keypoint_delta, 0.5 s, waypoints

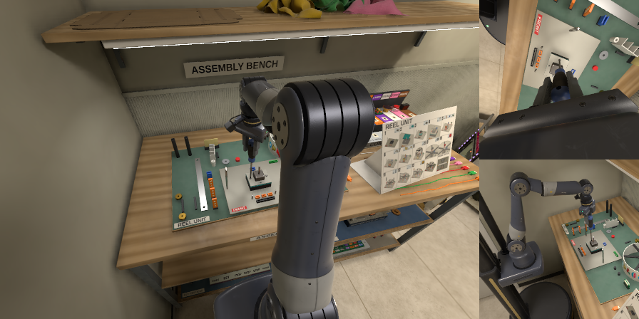R 40 461 524, 0 100 1, -80 -1 60, 31. Base. Camera 688, 0 70 72, 100 0 0

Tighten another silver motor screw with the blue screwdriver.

R497504509461501486543501508 B500500500
